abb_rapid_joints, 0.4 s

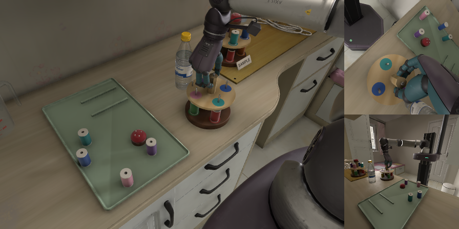R joints 74 86 85 91 106 -84 97, 475 -225 149, 6 -42 -91, -13 90 -42, 26, tips 15 27 124, 23 68 125, 6 69 125, -10 43 56, -22 42 51. Torso joints 755. Base. Camera 80 247 613, 54 -43 -72, -61 -79 2
MoveAbsJ [73.9,86.1,85.4,90.7,105.7,-84.0,97.0], vmax, fine, tool0;
g_MoveTo 26.4;
Set_thumb [14.5,26.6,124.0];
Set_index [23.5,67.5,125.0];
Set_middle [6.0,68.5,125.2];
Set_ring [-9.9,42.9,55.8];
Set_little [-21.9,41.5,51.2];
Set_torso [754.9];
Set_base [0.0,0.0,0.0];

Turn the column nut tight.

MoveAbsJ [76.5,83.2,82.7,92.9,103.8,-72.7,142.6], vmax, fine, tool0;
g_MoveTo 28.6;
Set_thumb [14.5,24.5,124.0];
Set_index [23.6,69.6,125.0];
Set_middle [6.0,70.5,125.2];
Set_ring [-10.0,43.2,55.5];
Set_little [-21.6,41.5,51.3];
Set_torso [753.9];
Set_base [-0.2,-0.1,0.0];
